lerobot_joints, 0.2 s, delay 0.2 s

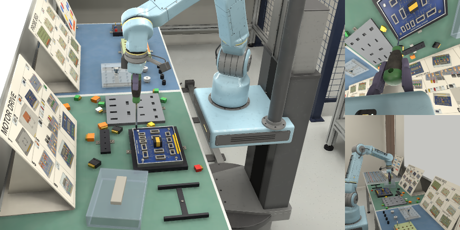R joints -61 23 -35 95 -9 76 19, 459 280 201, 3 -2 -100, 29 96 -1, 31. Torso joints 420. Base. Camera 562 1447 852, -16 -83 -54, -99 16 4
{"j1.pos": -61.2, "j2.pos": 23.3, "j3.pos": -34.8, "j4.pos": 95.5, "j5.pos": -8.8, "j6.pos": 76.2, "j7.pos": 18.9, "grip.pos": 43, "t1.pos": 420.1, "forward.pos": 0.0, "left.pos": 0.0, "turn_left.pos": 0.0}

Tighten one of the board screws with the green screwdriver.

{"j1.pos": -59.8, "j2.pos": 22.8, "j3.pos": -32.6, "j4.pos": 96.0, "j5.pos": -9.2, "j6.pos": 75.1, "j7.pos": 11.9, "grip.pos": 1, "t1.pos": 420.1, "forward.pos": 0.0, "left.pos": 0.1, "turn_left.pos": 0.0}
